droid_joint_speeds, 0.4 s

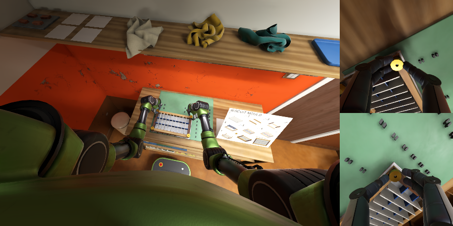R joints -11 12 74 23 -59 136, 556 -97 890, -7 -8 -99, -67 -74 11, 28, tips 0 -24 145, 12 20 147, -12 22 147. L joints 4 8 77 28 -55 133, 566 211 885, -1 1 -100, 83 -55 -1, 20, tips 0 22 146, 12 -15 147, -12 -16 147. Torso joints 803. Base. Camera 97 12 1789, 45 8 -89, 18 -98 0

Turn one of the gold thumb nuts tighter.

[0.04, 0.32, -0.45, 0.17, -1.10, -1.95, 0.75, 0.000, 0.004, 0.000, 0.000, -0.003, 0.000, 0.000, 0.000, 0.000, 0.07, 0.44, -0.62, 0.14, -1.24, -1.90, 0.99, 0.000, -0.030, -0.011, 0.000, 0.024, -0.007, 0.000, 0.022, -0.007, 0.000, 0.000, 0.000, 0.000]
